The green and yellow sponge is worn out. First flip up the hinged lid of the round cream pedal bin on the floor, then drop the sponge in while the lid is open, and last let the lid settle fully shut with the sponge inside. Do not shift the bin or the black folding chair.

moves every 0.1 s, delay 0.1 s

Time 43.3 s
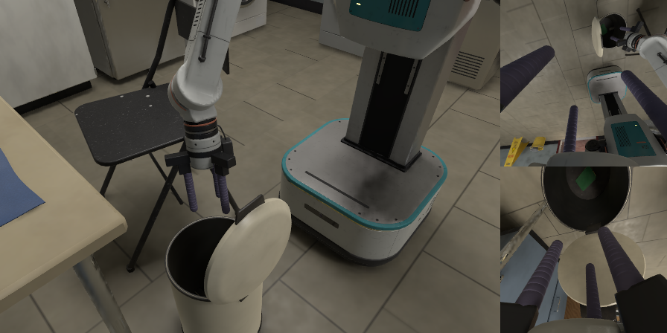C541 R482635378511596473524524594059e508496450 L515519340500600500427500568116e592467401

R517451485498499495500
R520455483498499495500
R523466479499499496500e505493503
R527479475500499497500e502502498
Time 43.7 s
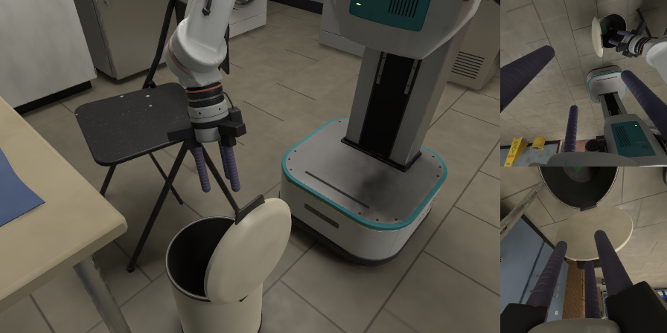C541 R489615371517594471524525594052e512487454 L515519340500600500427500568116e592467401

R527493475e499510493
R524505477500500500497e497515490
R516518486
R505526496499500499495
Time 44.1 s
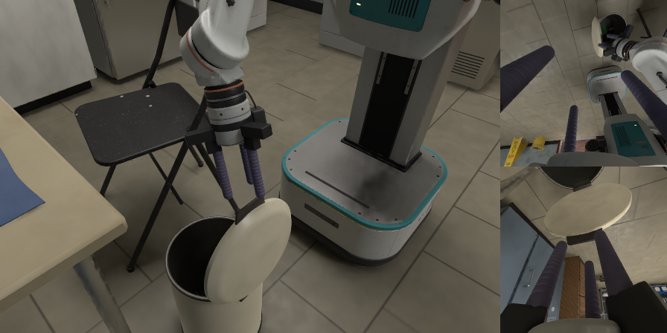C541 R500613361519594471524524594052e512490452 L515519339500600500427500568116e591467401

R489524511497500497500
R476516523495502496500
R468511531493502495500
R466511533493502495500
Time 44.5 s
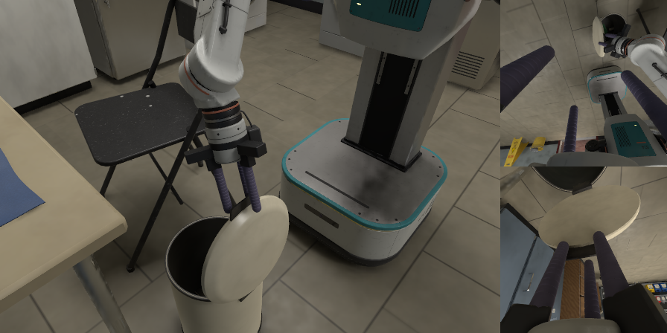C541 R494623366523591467527527593047e497496457 L515519339500600500427500568116e592467401

R466513533494502495500
R468517531494503495529
R470521528493503494500
R473525526492503493540
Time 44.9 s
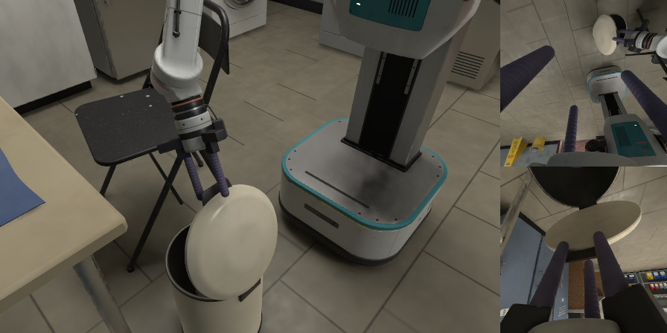C541 R479630380529586457533534588049e476504473 L515519340500600500427500568116e592467401

R476531522491504492540
R478536519492505492532
R480539516494505492500
R482541514495504493500
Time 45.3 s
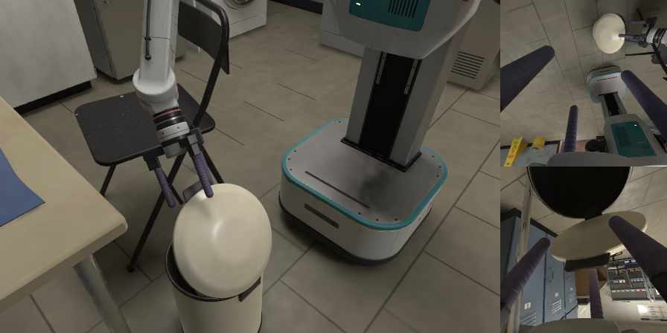C541 R470643388535577447541539583114e463519484 L514519340500600500427500568116e592467401

R485542512497504494500
R487541510499503495500
R491536507500502497500
R494531506501501498500
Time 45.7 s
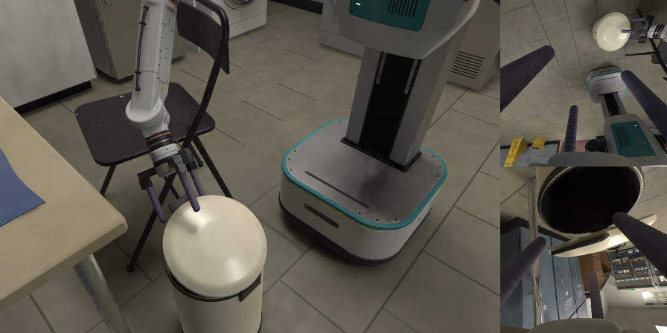C541 R462662393540571442549537579116e458541490 L514519340500600500427500568116e592467401

R496524503
R497520502500501500500
R496515505
R492509509
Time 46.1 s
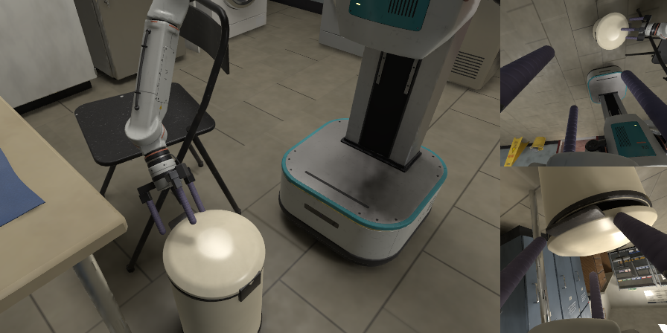C541 R460674395541570442551535579116e460552488 L514519340500600500427500568116e592467401

R487493513
R484477516
R486461513
R491452510
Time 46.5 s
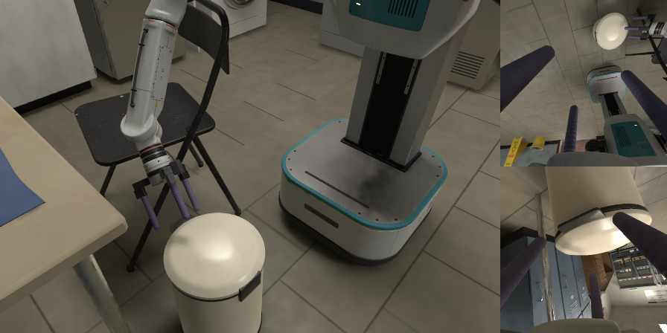C541 R454672400540570441551536578116e458551492 L514519340500600500427500568116e592467401

R493448507
R494448507
R495453506
R496462505
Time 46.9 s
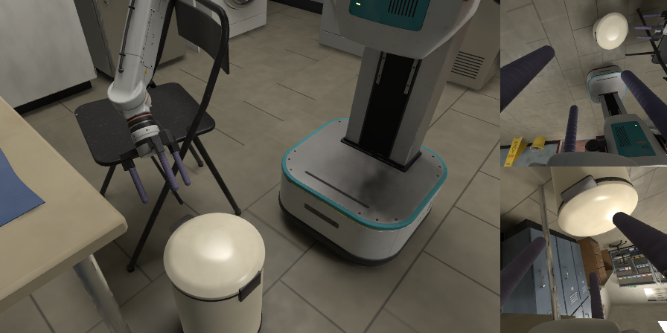C541 R450651404540571441551536578116e455532500 L514519340500600500427500568116e592467401

R498478504
R500492502
hold
hold
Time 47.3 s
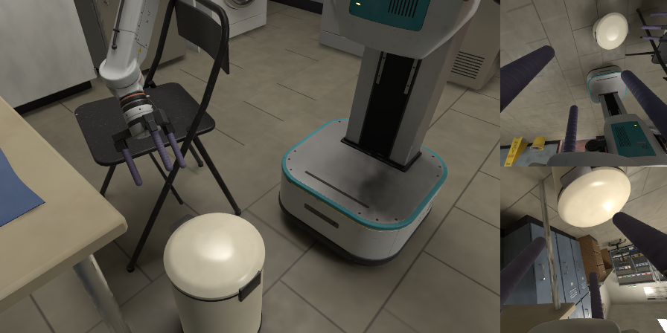C541 R449641405540571442551536578116e456524503 L514519340500600500427500568116e592467401

hold
hold
R501498499
R502498499
hold
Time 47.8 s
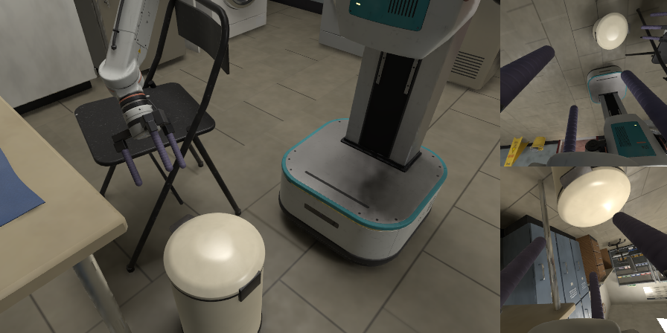C541 R449641405540571442551536578116e456524502 L514519340500600500427500568116e592467401

hold
hold
hold
hold
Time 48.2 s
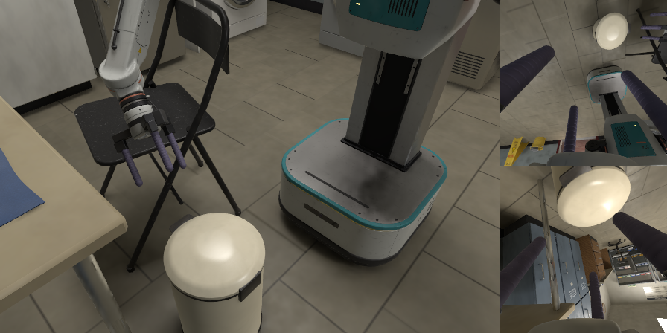C541 R449641405540571442551536578116e456524502 L514519340500600500427500568116e592467401

hold
hold
hold
hold
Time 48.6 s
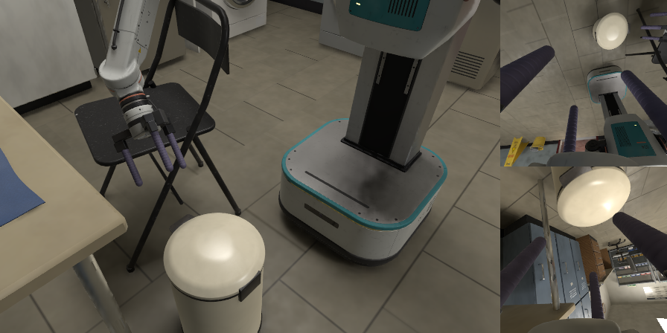C541 R449641405540571442551536578116e456524502 L514519340500600500427500568116e592467401

done
